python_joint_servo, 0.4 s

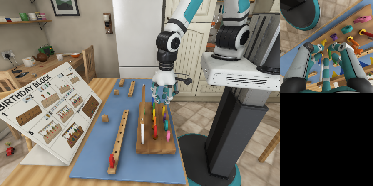R joints -46 19 125 0 36 30, 354 305 136, 1 0 -100, 96 27 0, 33, tips 0 -24 147, 23 -7 147, 14 20 147, -15 20 147, -23 -8 147. Torso joints 766. Base. Camera 311 825 473, 25 -83 -51, -96 -27 -2
arm.servo_j([-0.805, 0.334, 2.182, -0.006, 0.620, 0.532])
arm.gripper.move(0.033)
arm.move_thumb(0.000, -0.024, 0.147)
arm.move_index(0.023, -0.007, 0.147)
arm.move_middle(0.014, 0.020, 0.147)
arm.move_ring(-0.015, 0.020, 0.147)
arm.move_little(-0.023, -0.008, 0.147)
torso.move(0.766)
base.move(0.000, 0.000, 0.000)

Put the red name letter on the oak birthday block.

arm.servo_j([-0.849, 0.424, 1.860, 0.005, 0.857, 0.594])
arm.gripper.move(0.034)
arm.move_index(0.023, -0.008, 0.147)
arm.move_middle(0.015, 0.021, 0.147)
arm.move_ring(-0.015, 0.021, 0.147)
